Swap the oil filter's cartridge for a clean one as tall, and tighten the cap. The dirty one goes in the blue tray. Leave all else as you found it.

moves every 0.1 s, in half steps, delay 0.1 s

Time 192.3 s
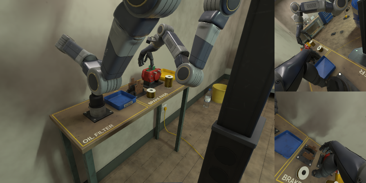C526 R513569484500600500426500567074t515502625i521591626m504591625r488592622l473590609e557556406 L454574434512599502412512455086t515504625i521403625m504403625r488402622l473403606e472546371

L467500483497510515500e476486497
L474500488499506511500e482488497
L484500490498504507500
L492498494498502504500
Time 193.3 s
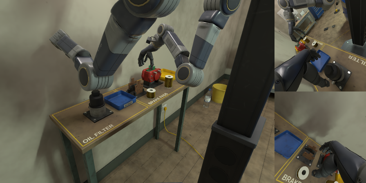C526 R513569484500600500426500567074t515502625i521591626m504591625r488592622l473590609e557556406 L446574431500600500408500461086t515504625i521403625m504403625r488402622l473403606e467543370

hold
hold
hold
L503516495500504500500t500498500i500502500m500501500r500501500l500499500
L505536490498508501500t500490501i500506501m500503500
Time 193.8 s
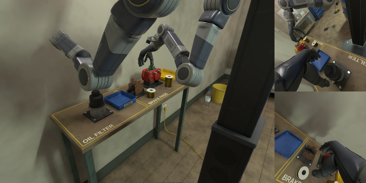C526 R513569484500600500426500567074t515502625i521591626m504591625r488592622l473590609e557556406 L445575431500600500408500461086t515504625i521403625m504403625r488402622l473403606e468544369

L503550492498510501500t500496500i500503500m500502500
L502558496501508502500t500487501i500507501m500505500r500507500l500505502
L503562497501506502500t500500499i500503499m500505500r500505500l500502501
L502560499500506500500t500500499i500503500m500505500r500505500
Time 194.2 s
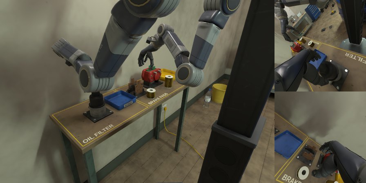C526 R513569484500600500426500567074t515502625i521591626m504591625r488592622l473590609e557556406 L446585429500600500406500467075t515497625i521408626m504406625r488404622l473403606e469545369

L502548499500506500500t500502499i500502499m500505500r500505500l500505502
L502534499t500498500i500501500m500505500r500505500l500503501
L502518499t500496500i501500500m500501500r500505500l500504502
Lt500496500i500499500m500499500r500505500l500505501
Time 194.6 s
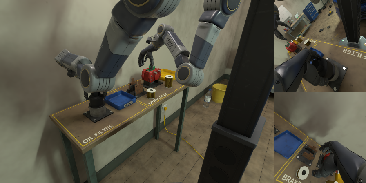C526 R513569484500600500426500567074t515502625i521591626m504591625r488592622l473590609e557556406 L446597430500600500404500471069t515494625i521410625m504411625r488412622l473410609e469545369

Lt499500500i500502500m500501500l500504500
Lt501480498i499513500m500508499r500502500
Lt503460492i499525498m500514498
Lt505448484i499531497m500517498
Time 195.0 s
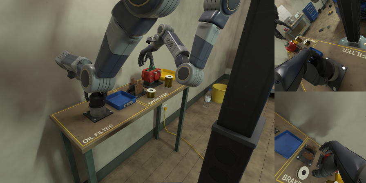C526 R513569484500600500426500567074t515502625i521591626m504591625r488592622l473590609e557556406 L446597429500600500404500470065t515491624i521411625m504411625r488416622l473414609e469545369

Li499530496
Lt505448482i499534495m501520497r500503500l500503500
L504500499500494500500r500504500
L504500499500454500500r500508499l500503500
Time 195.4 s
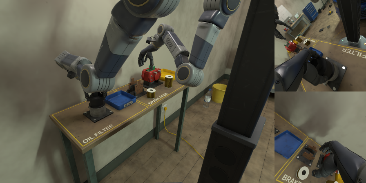C526 R513569484500600500426500567074t515502625i521591626m504591625r488592622l473590609e557556406 L446597429500600500405500470063t515489625i521411625m503410625r488416622l473416609e469545369

L506500500501412502500
L504500502501394502500
L504500502500388500500t510448482
L503500503500388500500
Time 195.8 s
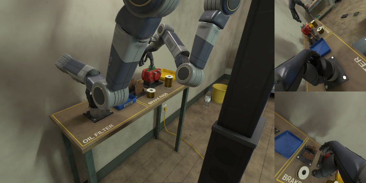C526 R513569484500600500426500567074t515502625i521591626m504591625r488592622l473590609e557556406 L446597429500600499451499413063t514490625i522411625m504411625r487419621l473418609e485556358

L503500503501390502500
L504500502501392502500
L504500502501396502500
L503500503501402502500t503447481r501503500
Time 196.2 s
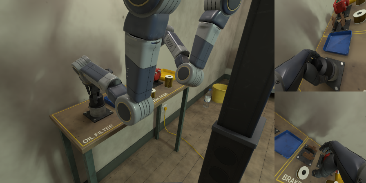C526 R513569484500600500426500567074t515502625i521591626m504591625r488592622l473590609e557556406 L447597430500600499530499405063t517490625i521411625m504412625r487420621l473418609e503561349

L501500502501410502500
L500500503501412502500
L500500503500412503500
L497500503500412503500e489498533
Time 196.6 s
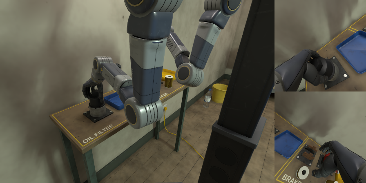C526 R513569484500600500426500567074t515502625i521591626m504591625r488592622l473590609e556556406 L447597430500600500579500438063t517490625i521412625m504412625r487420621l473418609e506561347

L497500503500404500500
L497500503500396500500
L496500501500392503500
L494500500500390503500t503447481
